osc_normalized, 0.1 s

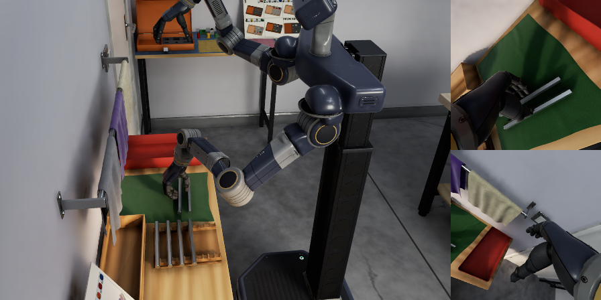R 485 -342 492, 0 0 -100, 100 0 0, 96, tips 15 -12 123, 21 106 124, 4 106 125, -13 107 122, -28 104 102. L 486 -30 24, -33 1 -94, -94 2 33, 27, tips 15 -26 124, 21 -68 125, 4 -68 125, -13 -68 121, -28 -70 109. Base. Camera 492 1303 1057, -11 -83 -54, -99 12 1

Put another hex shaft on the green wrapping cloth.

[0.000, 0.000, 0.000, 0.000, 0.000, 0.000, -1.00, 0.000, 0.000, 0.000, 0.000, 0.000, 0.000, 0.000, 0.000, 0.000, 0.000, 0.000, 0.000, 0.000, 0.000, 0.000, -0.025, 0.002, -0.001, 0.000, 0.000, 0.000, 0.44, 0.000, 0.000, 0.000, 0.000, 0.000, 0.000, 0.000, 0.000, 0.000, 0.000, 0.000, 0.000, 0.000, 0.000, 0.000, 0.000, 0.000, 0.000]
